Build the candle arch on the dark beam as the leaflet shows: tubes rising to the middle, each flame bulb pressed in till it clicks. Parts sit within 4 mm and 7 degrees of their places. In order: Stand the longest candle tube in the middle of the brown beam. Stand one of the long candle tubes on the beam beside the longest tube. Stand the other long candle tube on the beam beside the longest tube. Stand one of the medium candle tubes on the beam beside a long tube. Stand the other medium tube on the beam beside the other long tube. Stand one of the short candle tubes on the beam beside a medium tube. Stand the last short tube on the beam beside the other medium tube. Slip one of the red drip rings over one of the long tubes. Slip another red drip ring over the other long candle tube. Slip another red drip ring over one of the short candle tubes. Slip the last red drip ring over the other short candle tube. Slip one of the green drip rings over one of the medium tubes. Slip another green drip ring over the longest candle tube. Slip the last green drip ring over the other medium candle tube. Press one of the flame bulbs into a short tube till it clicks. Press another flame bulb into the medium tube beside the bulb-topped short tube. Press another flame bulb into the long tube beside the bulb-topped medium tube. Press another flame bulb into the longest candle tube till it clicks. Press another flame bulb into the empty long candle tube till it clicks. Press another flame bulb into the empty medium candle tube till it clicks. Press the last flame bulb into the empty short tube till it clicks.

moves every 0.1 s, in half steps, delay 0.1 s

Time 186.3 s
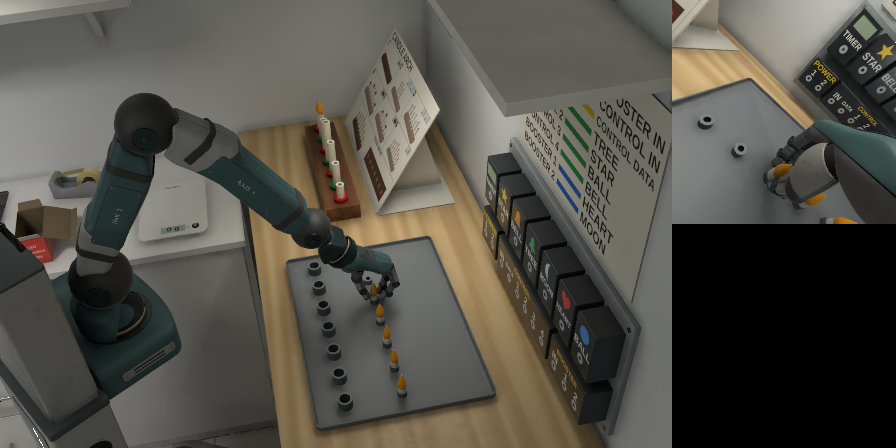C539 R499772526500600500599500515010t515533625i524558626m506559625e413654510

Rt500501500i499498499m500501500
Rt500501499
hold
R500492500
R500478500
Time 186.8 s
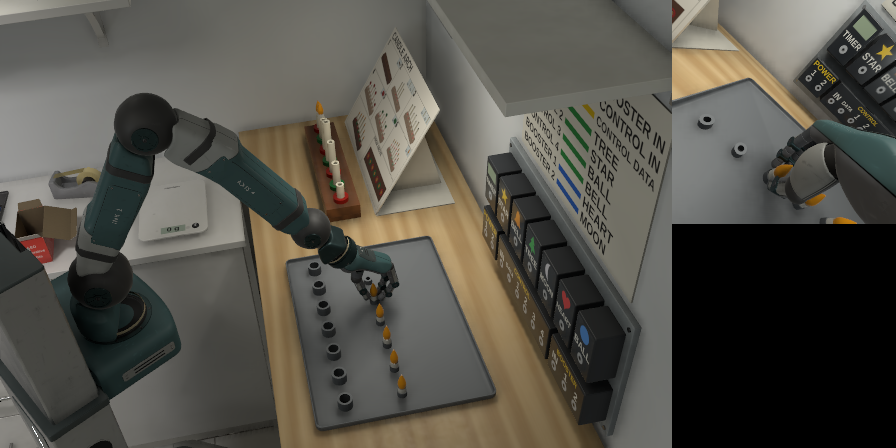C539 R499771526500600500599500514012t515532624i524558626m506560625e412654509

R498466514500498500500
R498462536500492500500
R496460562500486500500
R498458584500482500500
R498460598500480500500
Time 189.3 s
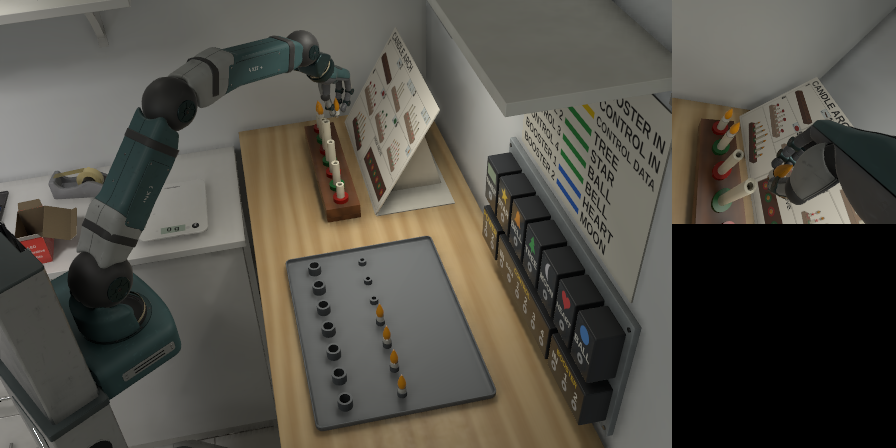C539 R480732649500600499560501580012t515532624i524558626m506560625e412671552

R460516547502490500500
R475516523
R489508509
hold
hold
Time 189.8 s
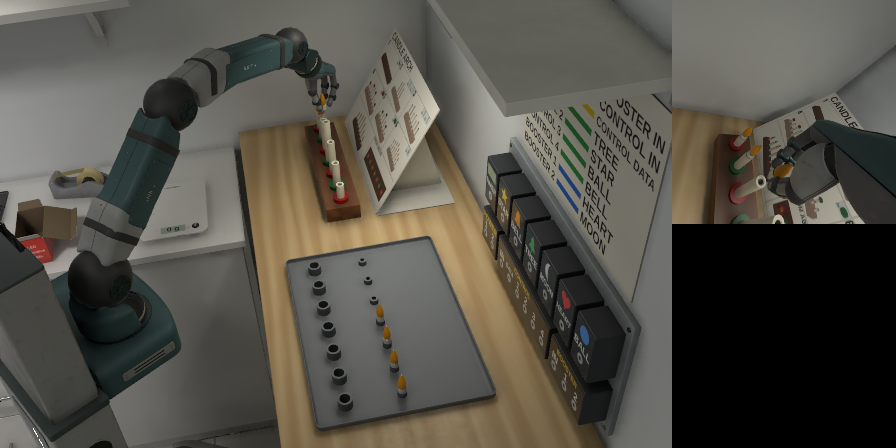C539 R476735653500600500558500581012t515532624i524558626m506560625e411673556

R498510500
R496520500
R498524500
R500520498
R500518498
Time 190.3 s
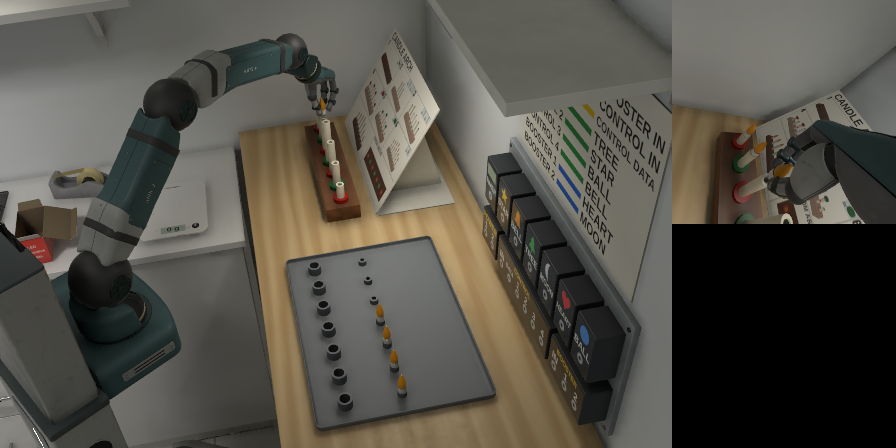C539 R475739653500600500558500582012t515532624i524558626m506560625e411673556

R500516500
R500510500
R500504500
hold
hold
Rt501507499i500496499m500498499
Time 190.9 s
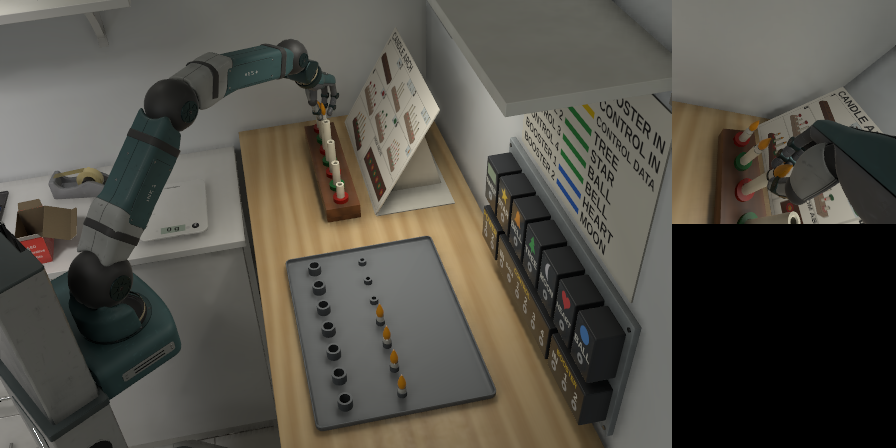C539 R475741653500600500558500582012t515532624i524558626m506560625e411674556

Rt502514496i499493497m500494497
Rt503522492i498489495m499490495
Ri497487495
R500504500t504520492i497486495
R500512500t503513496i498489496m500497499
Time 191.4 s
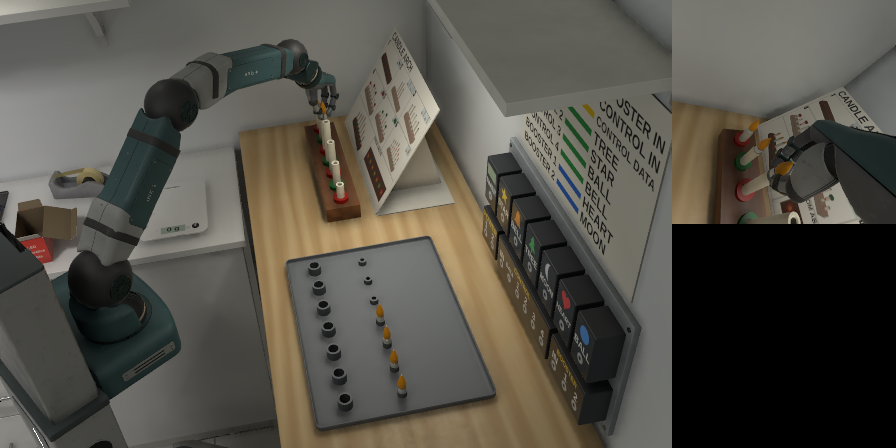C539 R475742653500600500558500582005t514537623i524558626m506556623e411674556

R500518500t503512496
R500520498
R500522498t503515495i497488496m500496499
Rt504517493i497487495m500495498
R500514500t504519493i496486495m500494498
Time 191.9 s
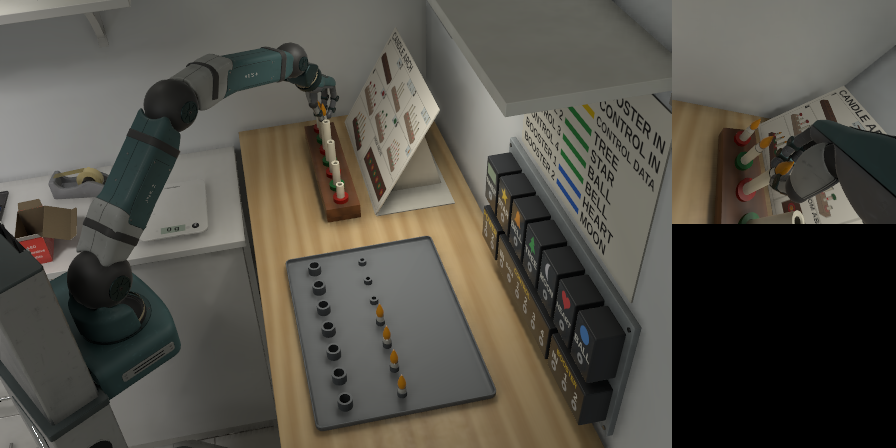C539 R475743653500600501558499581005t514537623i525557626m506556623e411674556

R500504500m500494497
R500492500
R500484500i497485494
R500480498t504516494i497486495m500495498
Rt503512496i497488496m500497499
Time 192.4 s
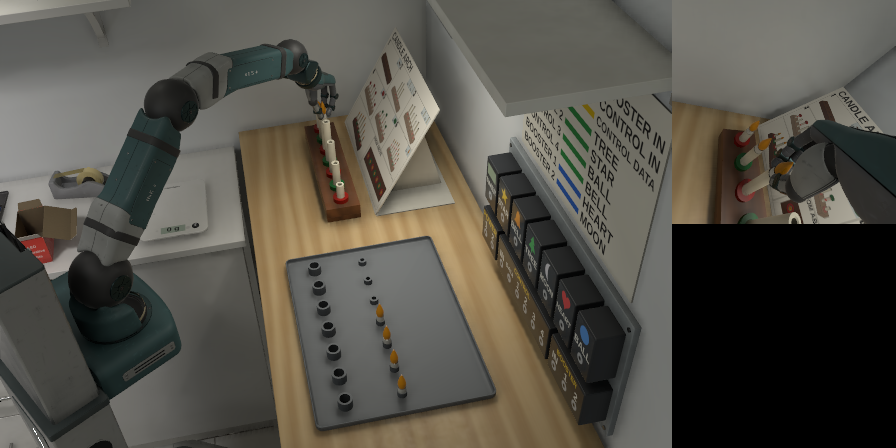C539 R475740653500600500558500581005t515537623i524558626m506556624e411673556

hold
hold
Ri498488495
R500504500
R500516500
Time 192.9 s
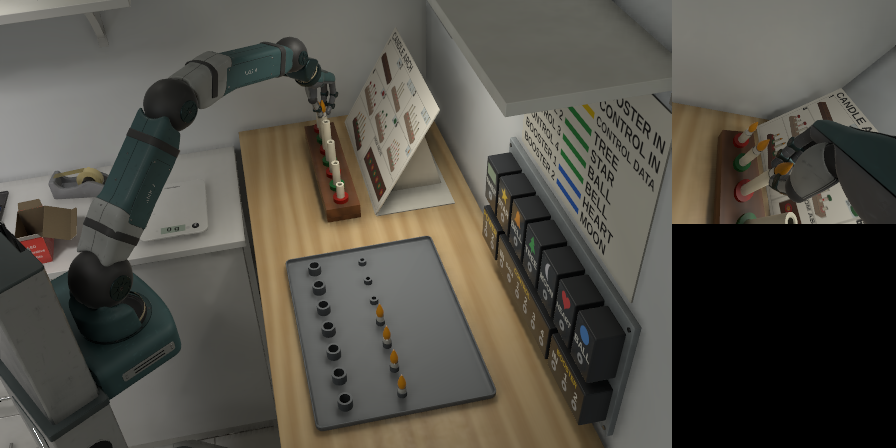C539 R475741653500600500558500581006t515536624i524557626m506556624e411673556

R500520500t502507498i498494498m500499499
Rt501500500i499500500m499500500
Rt500498500i499502500m500502500
Rt500496500i500504500m500504500
Rt500496500i500504500m501505500
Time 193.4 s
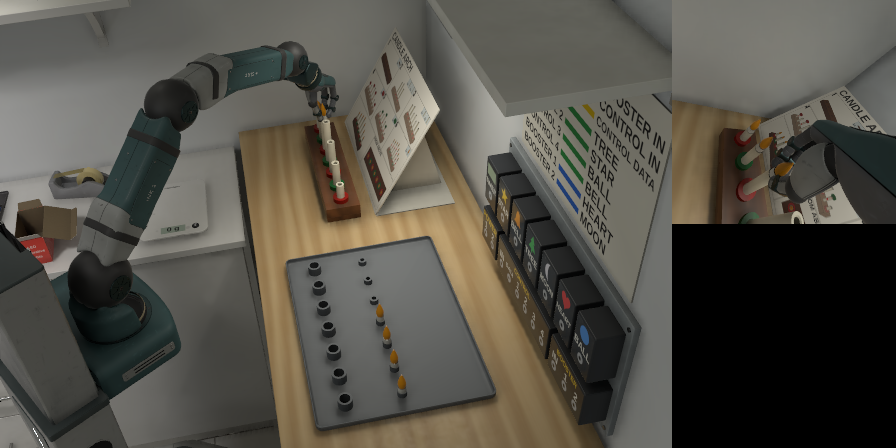C539 R475743653500600500558500582012t515533624i524561626m506559624e411674556

hold
Rt500499500i500503500m500502501
Ri500501499m500502501
R500490500t500496501i500504500m500506501
R500472500i500504500
R500452498t501496500i500503500
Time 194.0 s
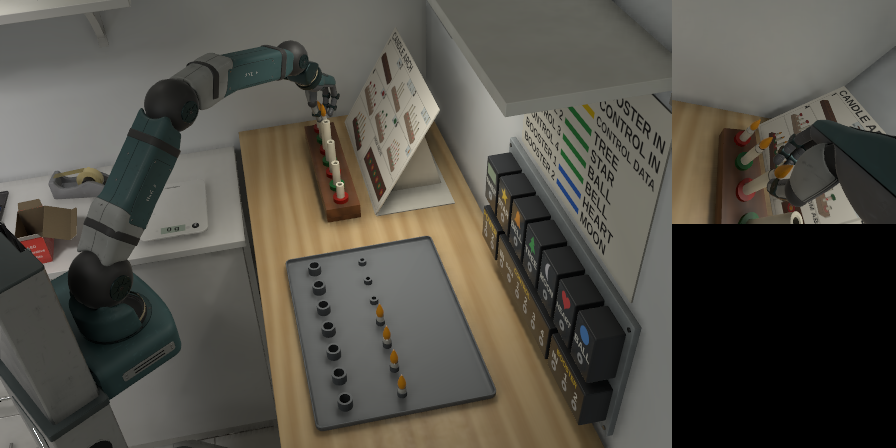C539 R475740653500600500558500582023t514528625i524566626m506566625e411673556

R502442496
R504444480500502500500
R509456457500504500500
R513468431500508500500
R518482407500512500500
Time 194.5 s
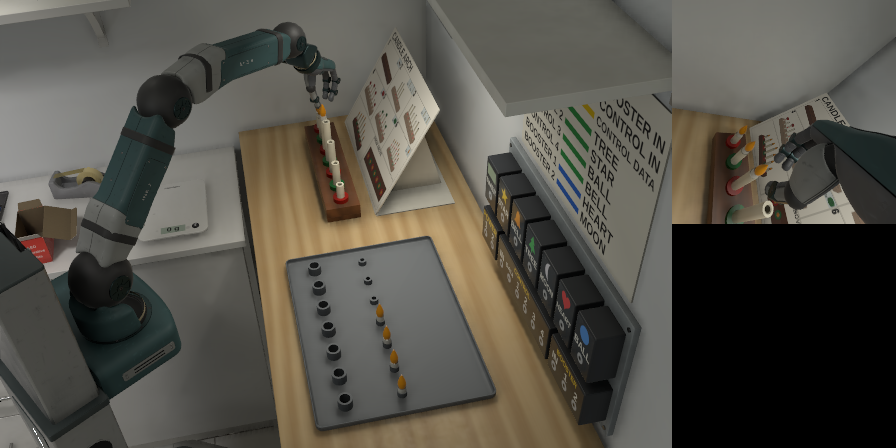C539 R477728645500600500561500580026t515526624i524567625m506567625e409667549

R519494396500514500500
R522504392498514500500
R523510392498514502500
R523514392498516502500
R522514392500516500500
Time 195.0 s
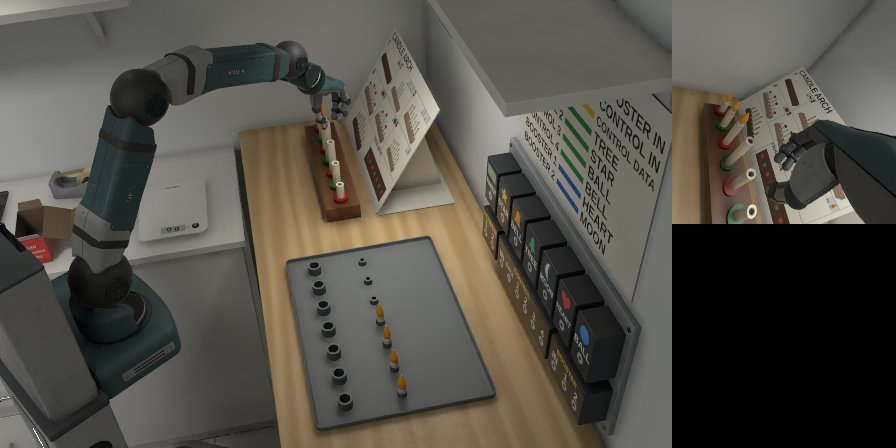C539 R482729617500600500571500571026t515526624i524567625m506567625e403656533

R522518390500518500500
R524520390498518500500
R523522392498518502500
R523522392498518502500
R524524390498520500500
